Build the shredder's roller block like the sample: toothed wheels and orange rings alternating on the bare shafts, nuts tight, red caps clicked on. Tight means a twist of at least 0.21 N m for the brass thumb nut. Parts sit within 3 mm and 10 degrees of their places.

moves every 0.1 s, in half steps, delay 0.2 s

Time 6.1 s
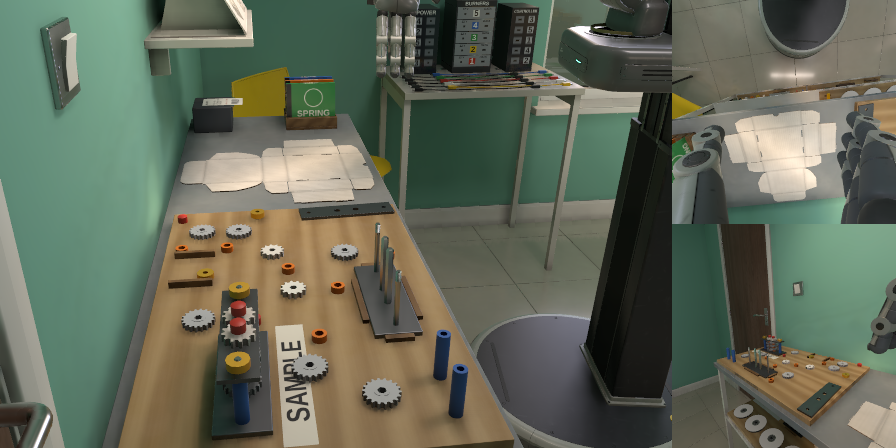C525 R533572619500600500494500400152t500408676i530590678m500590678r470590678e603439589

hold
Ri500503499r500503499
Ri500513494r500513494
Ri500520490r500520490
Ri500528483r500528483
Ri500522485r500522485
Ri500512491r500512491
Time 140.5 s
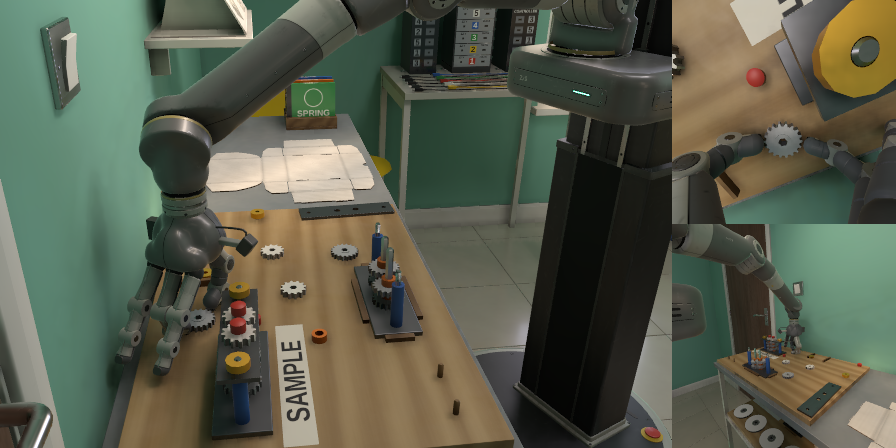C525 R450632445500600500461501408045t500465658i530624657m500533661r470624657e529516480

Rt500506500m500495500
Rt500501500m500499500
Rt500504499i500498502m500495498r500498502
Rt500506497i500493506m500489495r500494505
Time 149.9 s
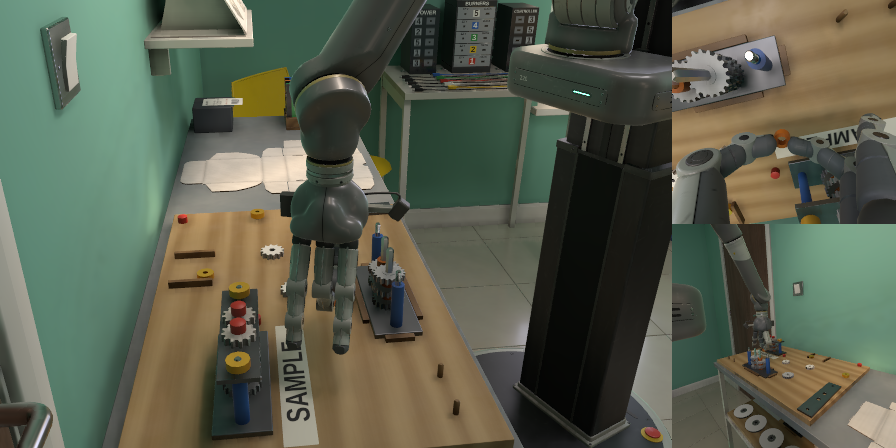C525 R500616440500600500481500402012t500479658i530604673m500515660r470598675e556473472

R563462552502550499500
R559474549502546499500
R546488538501536497500
R530500525502524499500
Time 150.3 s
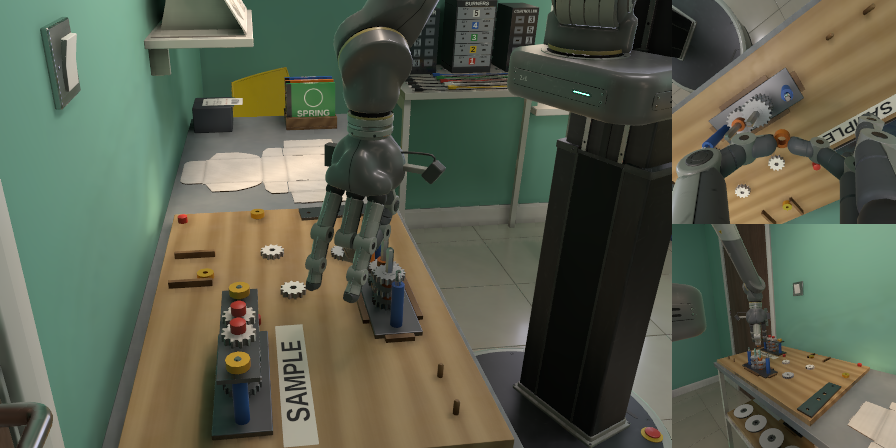C525 R513606451499600499448499415012t500479658i530603673m500515660r470595676e568459477

R513504511
R504502503502502499500
hold
R498500501
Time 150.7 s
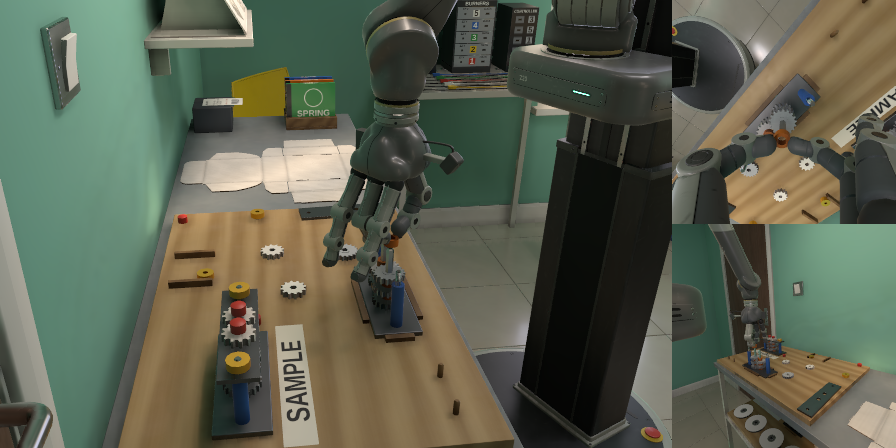C525 R520605457499600500432499426012t500479658i530603673m500515660r470595677e573455479

hold
R497506499
R497512499
R497518499
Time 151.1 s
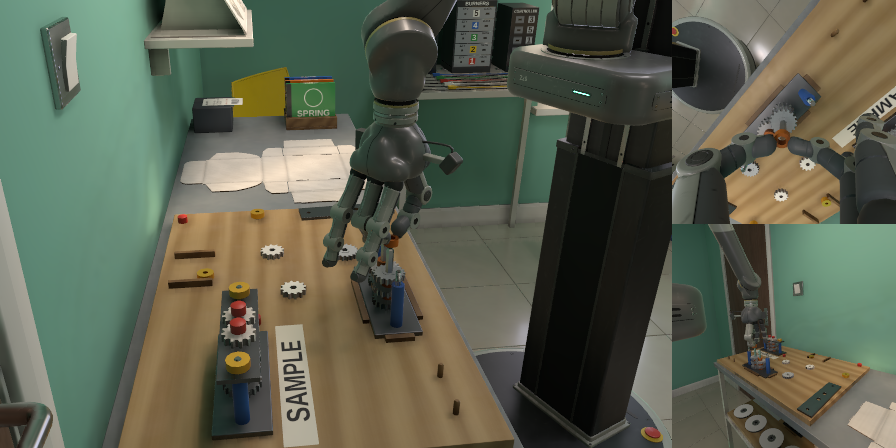C525 R520605457500600500432500426012t500479658i530603673m500515660r470595677e573455479

R500522500
R500530500
R500536500e484524484
R500532500e487522484
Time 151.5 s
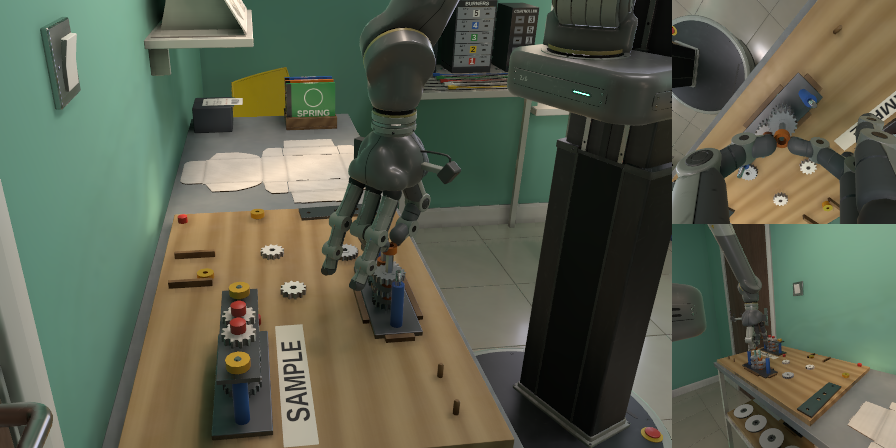C525 R520608457500600501432500426012t500479658i530603673m500515660r470595677e571457477

R500522500
hold
R500502500
R500500500
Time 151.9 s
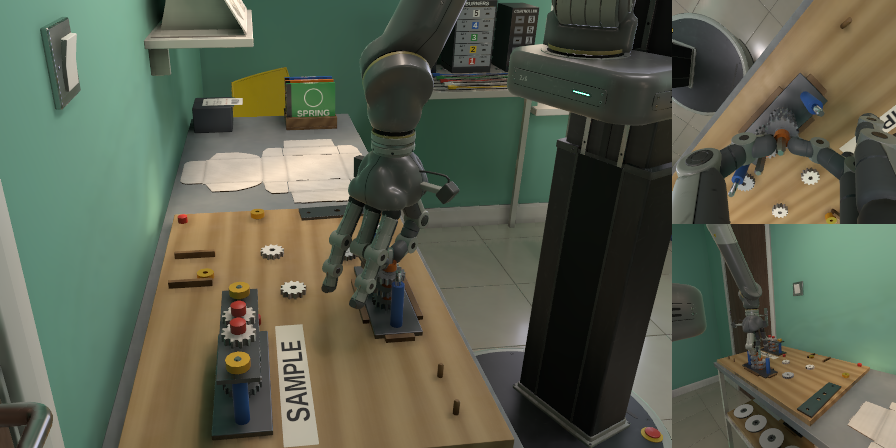C525 R520615457500600501432500426012t500479658i530603673m500515660r470595677e568462474

hold
Rt500505497i500503498m500493497
Rt500502499i500501499m500497499
R500498500t500499500i500501500m500501500
Rt500497500m500502500
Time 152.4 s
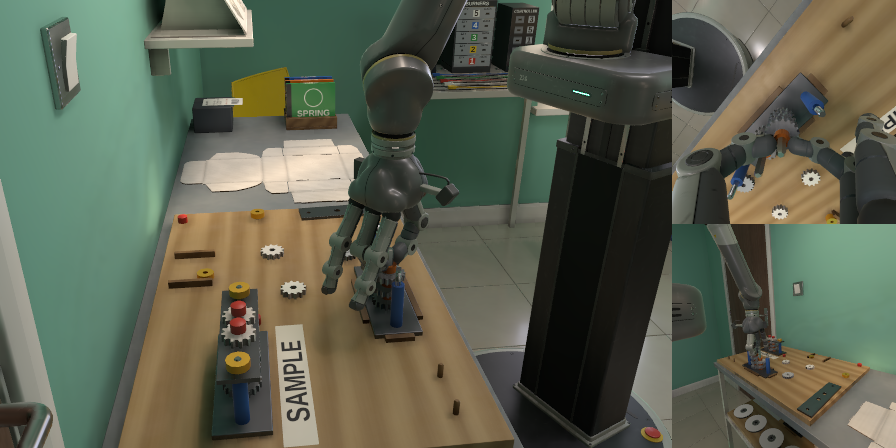C525 R520616457500600500432500426012t500479658i530603673m500515660r470595677e568462474

R500496500t500496500m500504500
R500484500t500492500i500508495m500510500r500510495
R499468503t500486500i500514491m500517500r500517491
R495450519500504500500t500487502i500516489m500516501r500523486
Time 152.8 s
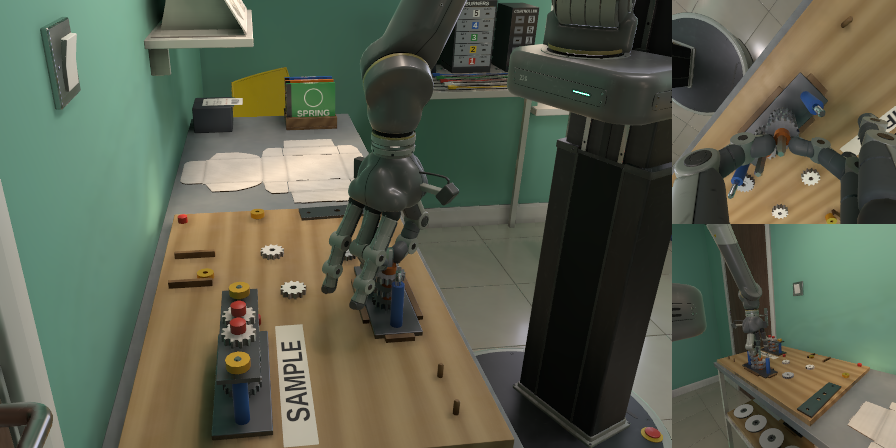C525 R520615457500600500432500426016t500477658i530603673m500516660r470595677e568461474

R486444537500508500500t500491501r500519487
R476460564500510500500i500509492r500511492
R468482586499514498500t500499499r500506494
R464506596501518497500i500505496r500504496
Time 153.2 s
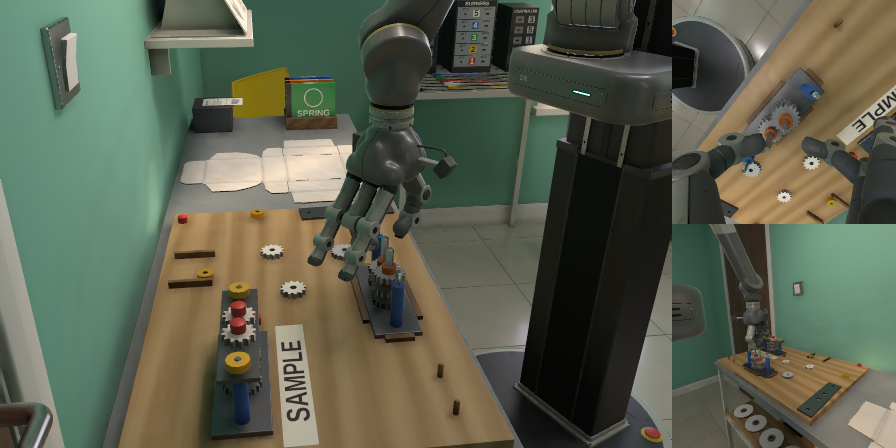C525 R518605461499600500430500429046t500464659i530618663m500533661r470617664e571455480

R465526593502518499500
R469544588500516500500e444522519
R469554581500514500500e438532521
R473566570501512502500r500501499
